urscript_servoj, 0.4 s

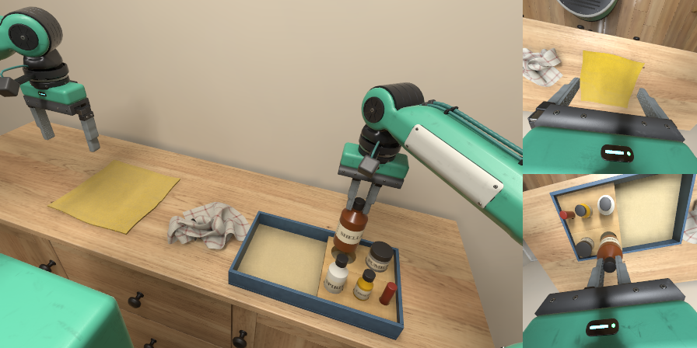R joints 101 58 -90 103 98 -98 45, 569 -334 176, 0 0 -100, 0 100 0, 21. L joints 115 59 -95 118 109 -98 60, 480 273 226, 0 0 -100, 0 100 0, 110. Torso joints 527. Base. Camera 71 -267 561, 78 22 -58, 32 -95 7
servoj([1.7688, 1.0143, -1.5720, 1.7934, 1.7117, -1.7087, 0.7895]) # right
rq_move(206) # right
servoj([2.0001, 1.0214, -1.6651, 2.0542, 1.8955, -1.7054, 1.0448]) # left
rq_move(0) # left
set_torso([0.527])
set_base([0.000, 0.000, 0.0000])

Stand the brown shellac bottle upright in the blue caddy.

servoj([1.7478, 1.0310, -1.5769, 1.8083, 1.6955, -1.6916, 0.7846]) # right
rq_move(215) # right
servoj([2.0001, 1.0215, -1.6653, 2.0551, 1.8951, -1.7056, 1.0454]) # left
set_base([0.000, 0.000, -0.0003])
